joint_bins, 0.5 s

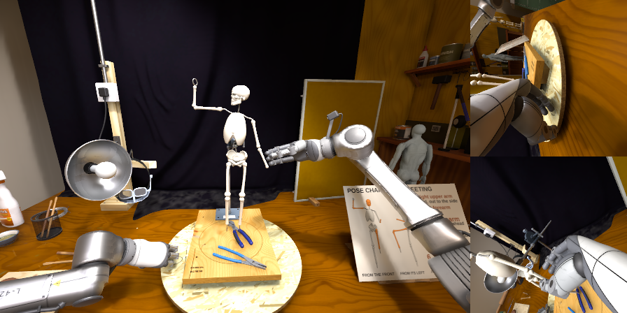R joints 66 46 -20 69 -77 66 -123, 727 -118 389, -16 96 -22, 96 10 -25, 19, tips 16 33 134, 25 68 135, 6 68 136, -11 69 131. L joints 55 75 -70 122 45 -28 -21, 663 242 48, 71 9 -70, -7 100 6, 29, tips 15 -28 134, 25 -72 135, 6 -74 135, -11 -75 131. Torso joints 555. Base. Head 0 15. Camera 146 -1 543, 97 0 -26, 0 -100 0

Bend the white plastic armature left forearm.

128 126 125 135 124 123 135 48 128 128 128 128 128 128 128 128 128 128 128 128 128 128 128 128 128 128 128 83 128 128 128 129 126 127 128 128 128 128 128 128 128 128 128 128 128 128
